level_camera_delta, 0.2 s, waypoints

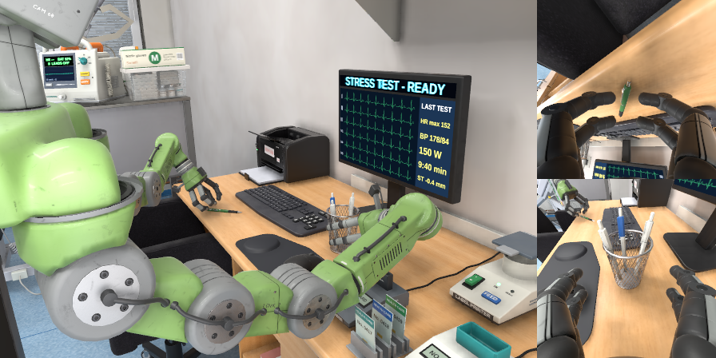R 199 457 994, -31 47 83, 94 0 35, 122, tips 18 -69 146, 18 69 147, -18 69 147, -18 -69 147. L -212 523 1387, 56 82 -12, 21 0 98, 28, tips 18 22 131, 18 -21 131, -18 -21 131, -18 21 131. Camera 544, -1 30 95, 100 5 0

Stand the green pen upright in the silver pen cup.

R500500500500500500501t500500500i500500500m500500500r500500500 L499506500500500500501t500500500i500499500m500499500r500501500
